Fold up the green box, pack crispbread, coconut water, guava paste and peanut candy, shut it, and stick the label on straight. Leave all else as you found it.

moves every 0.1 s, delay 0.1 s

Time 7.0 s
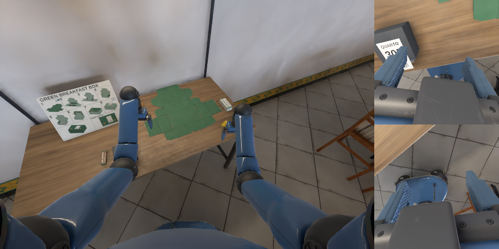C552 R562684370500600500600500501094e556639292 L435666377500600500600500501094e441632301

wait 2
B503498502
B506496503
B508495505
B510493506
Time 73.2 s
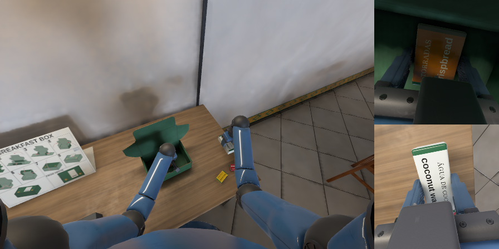C552 R557695369494599513592500540046e555645282 L468716348489597521589501546079e450651260

hold
hold
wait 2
R496498499501501499500 L500496499
R478493494506502494500 L502478497501500500500
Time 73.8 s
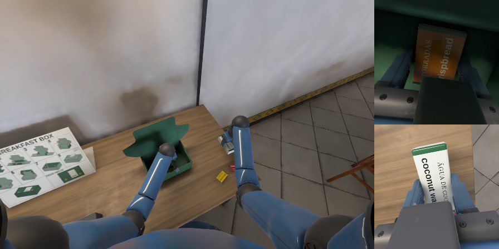C552 R557695369495599513592500540046e555645281 L468716348489597521589500546078e450651260

R458488488512502489500 L503459494503500501500
R448484486514501491500 L501447491503500501500
R445482486512499496500 L497444488503502501500
R445483487509498500500 L484453484506508502500
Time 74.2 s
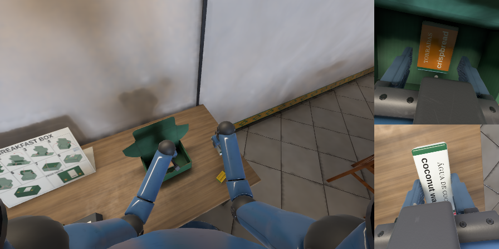C552 R539690364507595529591482536046e548649268 L469697345488596525589499545078e449652255

R445485487505498502500 L469464481510513503500
R444486487502497503500 L459471479513517503500
R444486486500496503500 L457475478513518503500
R443490485498496504500 L471484485508512503500
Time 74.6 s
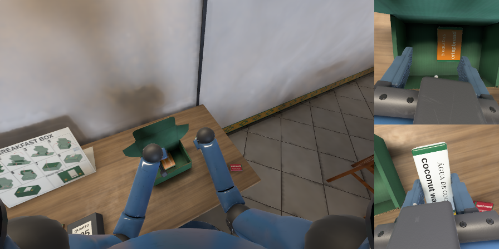C552 R514684358503593536590482538046e542649266 L454681337492590542597497525078e443652234

R441495485495497506500
R442502486492496509500
R446507489491496511500
R467505493494498507500
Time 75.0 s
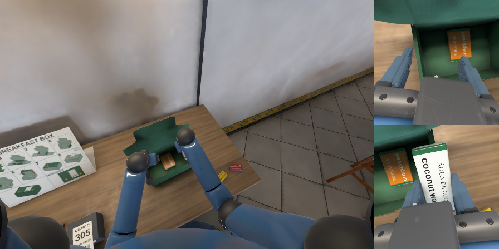C552 R488683351492596528589494544046e535647271 L450679334493588547598498518078e443652232

R489501497498499503500
hold
L500499498
hold
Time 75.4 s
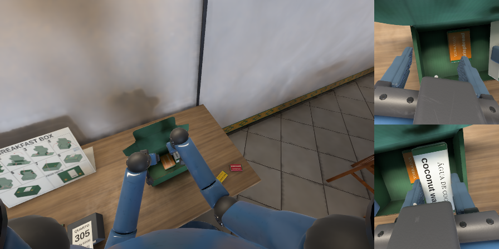C552 R483684350487596525589500546046e534647271 L450679334493588547598498518078e443652232

hold
hold
R500499501
hold
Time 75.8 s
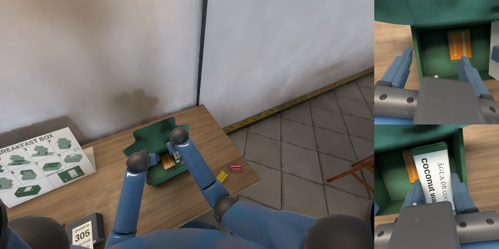C552 R483684350487596525589500546046e534647271 L450679334493588547598498518078e443652231

hold
hold
R501517502497500498500
R501535505495500497500
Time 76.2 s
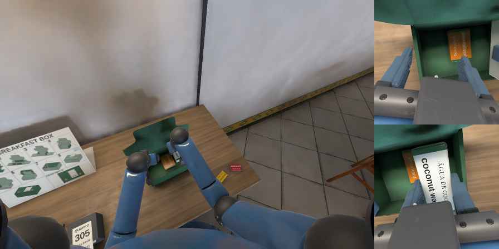C552 R483685350488596524589500546046e533646272 L450679334493588547598498518078e443652232

R500541506494500497500
R500539506494500498500
R500533505496500498500
R500526503498500498500
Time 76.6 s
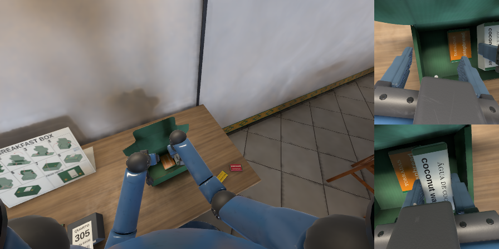C552 R483703353492599515589500546046e531644277 L450679334493588547598498518078e443652231

R500520501498500499500
R500515501499500500510
R500509500499500500509
hold
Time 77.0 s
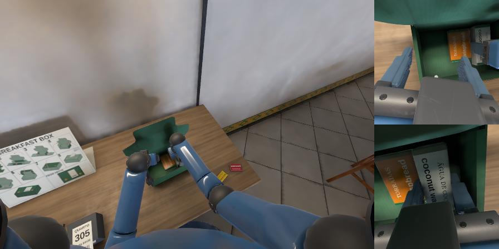C552 R483711354494599512589500546047e529642280 L450679334493588547598498518078e443652232

hold
hold
hold
hold
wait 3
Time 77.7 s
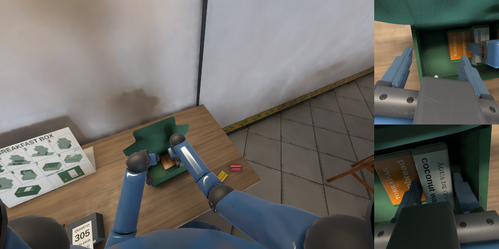C552 R483712354494599512589500546055e529642280 L450679334493588547598498518078e443652232

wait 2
R500478497503499501500
R500457494507500503509
R503450490508502504500
R509453488508505504500
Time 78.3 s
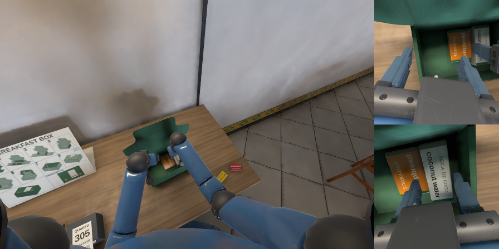C552 R483697351490597520589500545055e533646273 L450679334493588547598498518078e443652232

R525470491504514502500
R541489495499523500500
R548499498497528500500
R547503499497529501500
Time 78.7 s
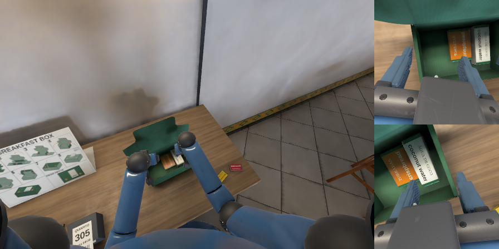C552 R498689349495597524599501516064e540649266 L450679334493588547598498518078e443652232

R545504498497529501500
R544503498497529501500
R542504497497529501500
R541505497497529501500
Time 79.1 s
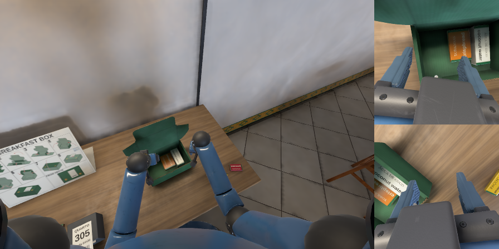C552 R518691348503598520596503471064e545650263 L450679334493588547598498518078e443652232

R540506497497529501500
R539506497498528501500
R538506496499528501500
R537507495499528501500
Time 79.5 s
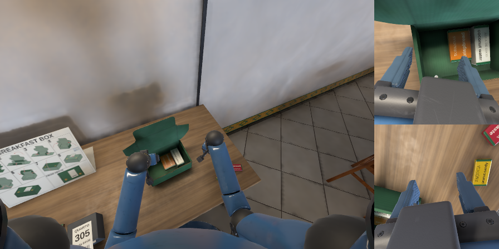C552 R536693346508599514574504433064e549651261 L450679334493588547598498518078e443652232

R536507493498529500500
R536507492498529500500
R536507492499528500500
R535508491499528500500
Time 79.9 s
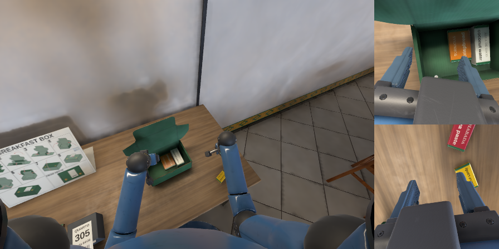C552 R552697343512599507538502407064e551651260 L450679334493588547598498518078e443652232

R534507489499529499500
R532506489498527499500
R520504493499516500500
hold
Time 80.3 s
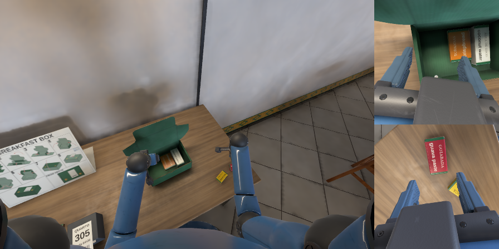C552 R564700339513599501502500400064e553651260 L450679334493588547598498518078e443652232

R500500500500500499500
hold
R501502500
R507516500
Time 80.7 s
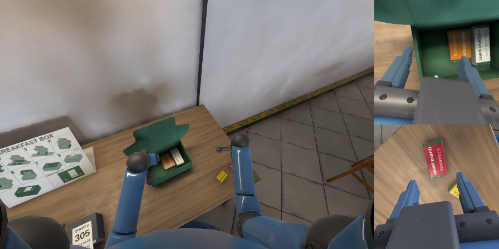C552 R565700339514599501502500400064e553651260 L450679334493588547598498518078e443652232

R513530500
R512530500
R508524500
R505519500
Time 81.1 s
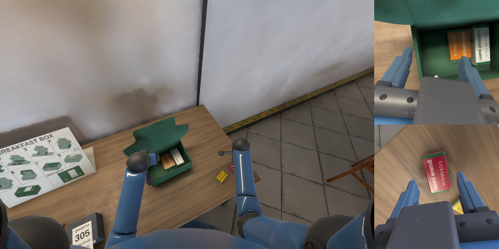C552 R569712339514599500502500400064e554651259 L450679334493588547598498518078e443652232

R503515500
R501509500
hold
hold
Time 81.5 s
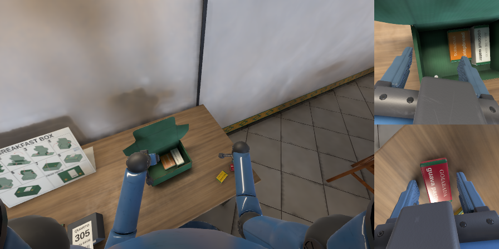C552 R570717339514599501502500400064e554651260 L450679334493588547598498518078e443652232

R500499500500500500460
R500500500500500500460
R500500500500500500460
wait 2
R500499500500500500460
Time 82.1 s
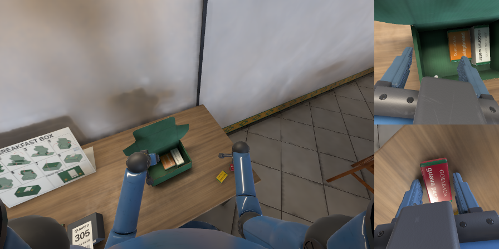C552 R570717339514599500502500400040e554651260 L450679334493588547598498518078e443652232

R500499500500500500460
hold
hold
hold
R500500500
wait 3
R494483500
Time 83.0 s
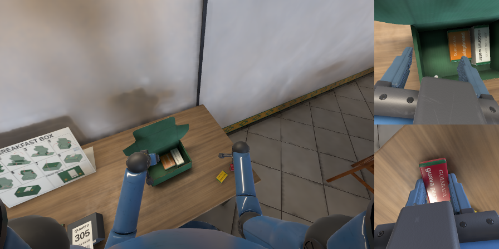C552 R570717339514599500502500400039e554651260 L450679334493588547598498518078e443652232

R488467500
R485462499500499500500
R483463498501497500500
R477462496504491499500
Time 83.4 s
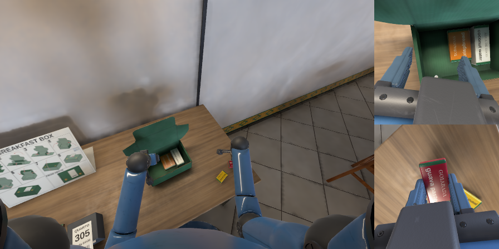C552 R564701339514599502504502400039e553652258 L450679334493588547598498518078e443652232

R472462495507485498500
R469462494510481498500
R469465493510481498500
R481478495506488499500
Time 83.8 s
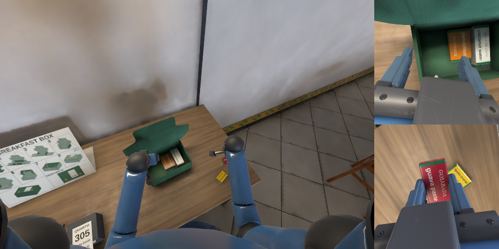C552 R551685337515597520530515406039e552653250 L450679334493588547598498518078e443652232

R494493499
R500500501500499500500
hold
hold
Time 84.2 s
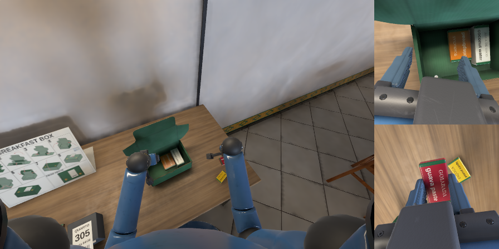C552 R550683336514597522534516407039e552653249 L450679334493588547598498518078e443652231

B501496508
B503490523
B505483538
B506478550
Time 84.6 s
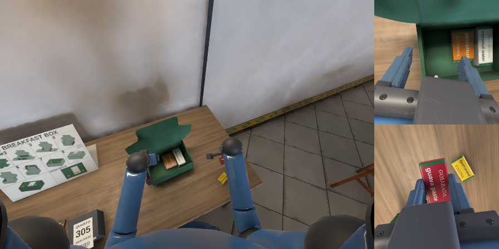C552 R550683336515596522534516407039e553653249 L450679334493588547598498518078e444652232

B508474560
B509472566
B509471567
B509472565
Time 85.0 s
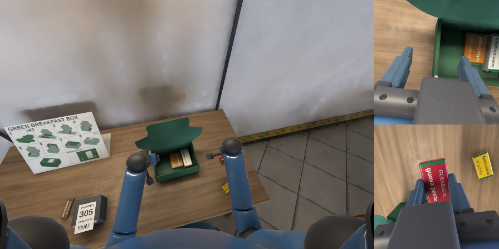C552 R549683336514597522534516407039e551653249 L450679334493588547598498518078e443652232

B508475559
B507480549
B505485535
B502492520
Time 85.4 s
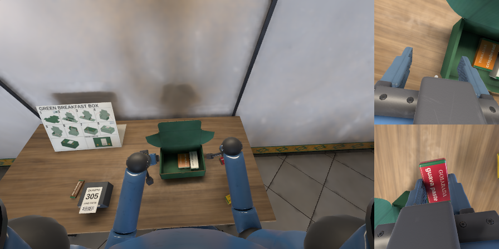C552 R549683336514597522534516407039e551653249 L449679334493588547598498518078e442652231

hold
hold
R498499499
hold
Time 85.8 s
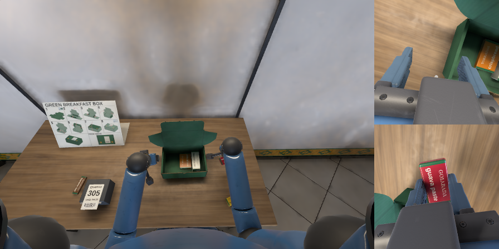C552 R550683336515597522534516407039e552653249 L450679334493588547598498518078e444652232

hold
hold
hold
hold
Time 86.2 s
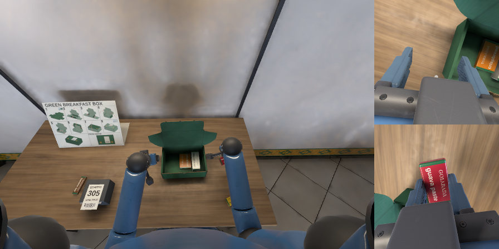C552 R549683336514597522534516407039e552653249 L450679334493588547598498518078e443652231

hold
R477501502500488498500 L488493492505506501500
R455503505499477497500 L480487486509511502500
R446503506499473496500 L485490488506508501500
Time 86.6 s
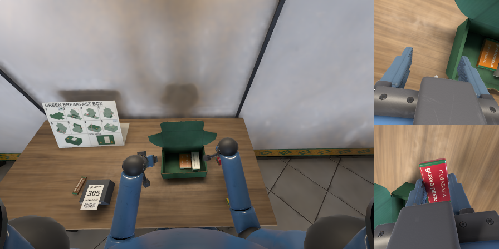C552 R540684337513596523550514414039e551653250 L445676331496585553600499510078e444651224

R445503506499472497500
R446503506499472497500
R447504506499473497500
R447504506499473497500
